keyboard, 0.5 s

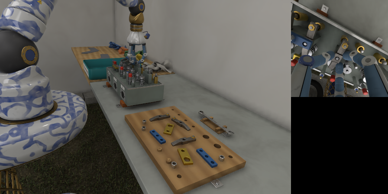R -40 213 918, 0 100 7, 38 6 -92, 20, tips 0 -20 147, 14 8 146, -15 8 147. Base. Camera 354, 2 41 91, 100 -4 0

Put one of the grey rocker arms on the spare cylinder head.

> f4 x15 thumb 0 -2 1 index 0 1 1 middle 0 1 0
